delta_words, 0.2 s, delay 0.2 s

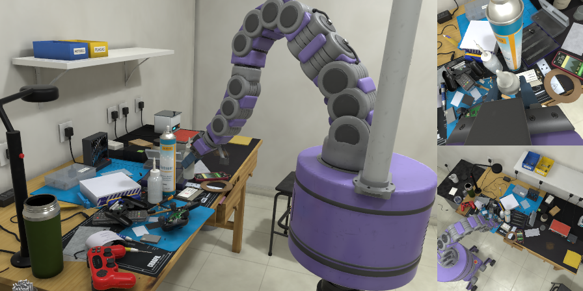R -81 473 1257, -57 75 35, 53 1 85, 40. Base. Camera 633, 1 31 95, 100 -5 0

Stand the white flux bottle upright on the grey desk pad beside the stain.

R away 1 tipaway 0 close 5 B513390500
